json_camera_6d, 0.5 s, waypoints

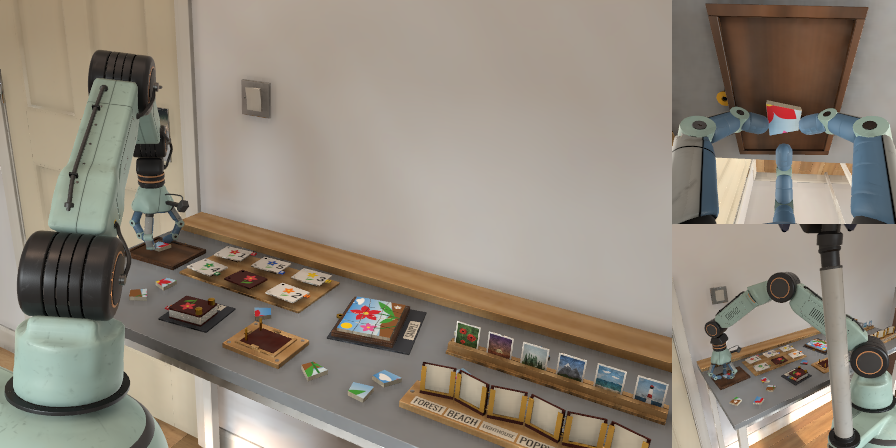R -429 49 1536, -4 93 36, -84 16 -52, 32, tips 0 -26 133, 22 13 133, -18 11 131. Base. Camera 1427, 3 -93 -36
{"arm": {"position": [-0.429, 0.049, 1.536], "rotation": [0.540, 0.324, -0.777, -0.840, 0.160, -0.518], "gripper": 0.032, "thumb": [0.000, -0.026, 0.133], "index": [0.022, 0.013, 0.133], "middle": [-0.018, 0.011, 0.131]}, "base": [0.000, 0.000, 0.000]}

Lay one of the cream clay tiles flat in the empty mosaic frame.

{"arm": {"position": [-0.429, 0.055, 1.538], "rotation": [0.541, 0.325, -0.776, -0.840, 0.161, -0.518], "gripper": 0.033, "thumb": [0.000, -0.027, 0.133], "index": [0.023, 0.014, 0.133], "middle": [-0.019, 0.011, 0.131]}, "base": [0.000, 0.000, 0.000]}
